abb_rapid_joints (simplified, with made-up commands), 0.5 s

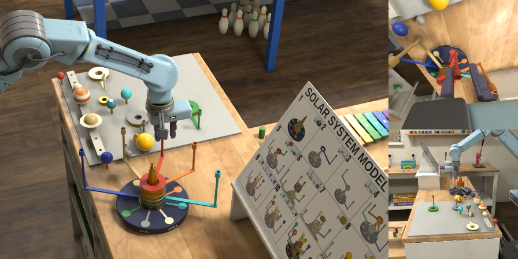R joints 18 39 17 86 -32 66 -103, 627 -73 154, 0 -1 -100, 100 -3 0, 28. Torso joints 494. Base. Camera 239 -1226 1236, 29 70 -66, 94 -35 4
MoveAbsJ [18.0,39.5,17.3,86.2,-31.7,65.9,-103.2], v10, fine, tool0;
g_MoveTo 27.9;
Set_torso [493.5];
Set_base [0.0,0.0,0.0];

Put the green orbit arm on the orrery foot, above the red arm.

MoveAbsJ [16.0,39.0,16.7,81.7,-30.9,71.2,-100.1], v80, fine, tool0;
